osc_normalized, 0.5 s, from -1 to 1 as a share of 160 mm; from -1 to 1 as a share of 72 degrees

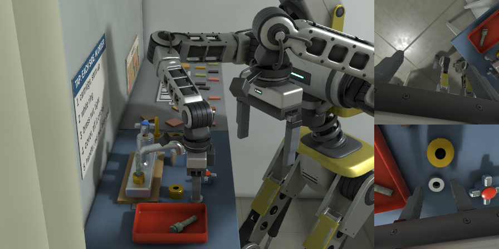R 413 -10 33, 0 0 -100, -58 -82 0, 47. L 477 292 317, 0 0 -100, 0 -100 0, 110. Base. Camera 1023 858 728, -50 -75 -43, -83 56 0

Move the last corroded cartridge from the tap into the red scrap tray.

[0.261, -0.235, 0.546, 0.000, 0.000, 0.000, 0.37, 0.000, 0.000, 0.000, 0.000, 0.000, 0.000, -1.00, 0.000, 0.000, 0.000]
